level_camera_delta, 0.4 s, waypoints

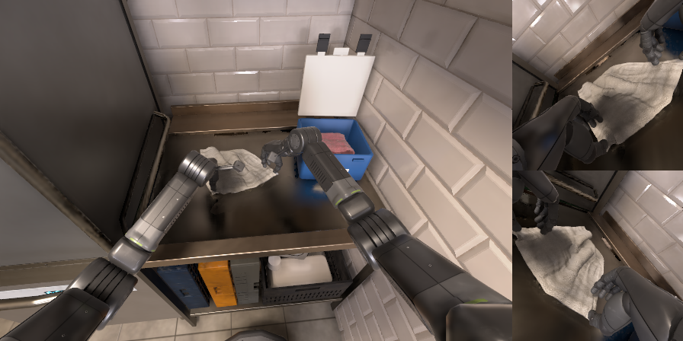R 53 574 575, -4 100 4, -61 -6 79, 29, tips 13 24 123, 24 68 128, 3 69 126, -13 69 122, -27 70 110. L -142 575 498, 0 100 6, 14 6 -99, 31, tips 14 -24 124, 22 -70 126, 3 -69 126, -13 -68 122, -28 -71 109. Base. Head -6 46. Camera 1476, 0 72 70, 100 0 0

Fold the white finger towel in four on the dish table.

R499521500500498499499t501501501i498501498m501500499r500500500l500500500 L499520500500499500497t501499501i498501499m501501499r500500500l500500500 B500500500 E500500
